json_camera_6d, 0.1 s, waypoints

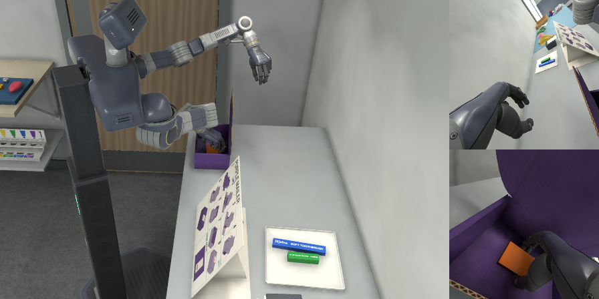R -55 1 1975, -4 80 60, 100 3 3, 55, tips 15 11 124, 24 80 126, 6 80 126, -10 43 56, -22 42 51. L 148 -298 1809, 13 86 50, -45 -40 80, 29, tips 15 -25 124, 24 -69 125, 7 -69 125, -10 -40 66, -22 -40 59. Base. Camera 2001, 4 -80 -60
{"right": {"position": [-0.055, 0.001, 1.975], "rotation": [-0.006, -0.597, 0.802, 0.999, 0.027, 0.028], "gripper": 0.055, "thumb": [0.015, 0.011, 0.124], "index": [0.024, 0.080, 0.126], "middle": [0.006, 0.080, 0.126], "ring": [-0.010, 0.043, 0.056], "little": [-0.022, 0.042, 0.051]}, "left": {"position": [0.148, -0.298, 1.809], "rotation": [-0.884, 0.330, -0.332, -0.449, -0.399, 0.799], "gripper": 0.029, "thumb": [0.015, -0.025, 0.124], "index": [0.024, -0.069, 0.125], "middle": [0.007, -0.069, 0.125], "ring": [-0.010, -0.040, 0.066], "little": [-0.022, -0.040, 0.059]}, "base": [0.000, 0.000, 0.000]}

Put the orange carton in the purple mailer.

{"right": {"position": [-0.055, 0.000, 1.974], "rotation": [0.003, -0.598, 0.802, 0.999, 0.032, 0.020], "gripper": 0.060, "thumb": [0.015, 0.007, 0.124], "index": [0.024, 0.083, 0.126], "middle": [0.006, 0.083, 0.126], "ring": [-0.010, 0.043, 0.056], "little": [-0.021, 0.042, 0.051]}, "left": {"position": [0.149, -0.297, 1.809], "rotation": [-0.884, 0.330, -0.332, -0.450, -0.399, 0.799], "gripper": 0.029, "thumb": [0.015, -0.024, 0.124], "index": [0.024, -0.069, 0.125], "middle": [0.007, -0.069, 0.125], "ring": [-0.010, -0.040, 0.066], "little": [-0.021, -0.040, 0.060]}, "base": [0.000, 0.000, 0.000]}
